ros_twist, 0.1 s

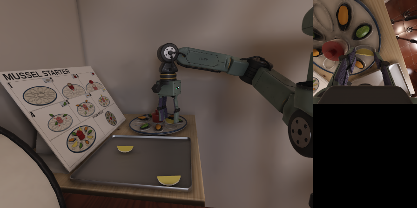R 602 -242 52, 0 0 -100, -86 51 0, 51. Base. Camera 527 411 270, 18 -95 -24, -98 -18 -5

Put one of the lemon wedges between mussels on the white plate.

twist: {linear: {x: -0.010, y: -0.003, z: -0.047}, angular: {x: -0.01, y: 0.03, z: -0.02}}
gripper: {position: 0.050}
cmd_vel: {linear: {x: 0.000, y: 0.000}, angular: {z: 0.00}}
